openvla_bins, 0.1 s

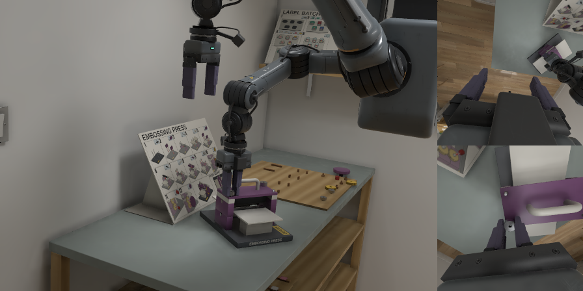R 36 134 1502, -8 97 23, 86 -5 50, 22. L -46 -131 1240, -8 97 23, 47 -17 87, 94. Base. Camera 1459, 8 -97 -23

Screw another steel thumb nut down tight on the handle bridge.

128 128 128 125 172 139 1 128 128 128 128 128 128 255 128 128 128
